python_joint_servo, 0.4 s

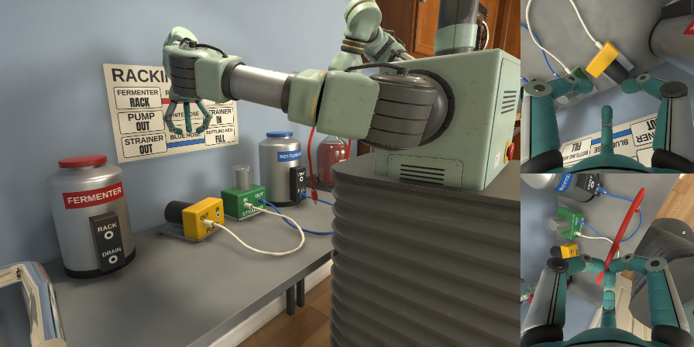R joints 121 28 -71 130 -112 127 72, 341 -94 391, 34 0 -94, -93 17 -33, 6, tips 0 -12 133, 10 5 132, -5 7 132. L joints 103 24 -79 55 146 -142 -2, 618 226 332, 0 0 -100, -1 100 0, 44, tips 0 30 133, 26 -15 133, -26 -15 133. Torso joints 305. Base. Camera -141 667 410, 71 -67 -24, -69 -72 -4
right.servo_j([2.105, 0.483, -1.242, 2.276, -1.954, 2.209, 1.248])
right.gripper.move(0.006)
right.move_thumb(0.000, -0.012, 0.133)
right.move_index(0.010, 0.005, 0.132)
right.move_middle(-0.005, 0.007, 0.132)
left.servo_j([1.805, 0.419, -1.387, 0.956, 2.552, -2.478, -0.034])
left.gripper.move(0.044)
left.move_thumb(0.000, 0.030, 0.133)
left.move_index(0.026, -0.015, 0.133)
left.move_middle(-0.026, -0.015, 0.133)
torso.move(0.305)
base.move(0.000, 0.000, 0.000)

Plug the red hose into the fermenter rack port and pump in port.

right.servo_j([2.106, 0.486, -1.240, 2.278, -1.952, 2.210, 1.247])
right.gripper.move(0.000)
right.move_thumb(0.000, 0.001, 0.123)
right.move_index(-0.007, -0.004, 0.118)
right.move_middle(0.007, -0.005, 0.118)
left.gripper.move(0.045)
left.move_thumb(0.000, 0.030, 0.132)
left.move_index(0.027, -0.015, 0.133)
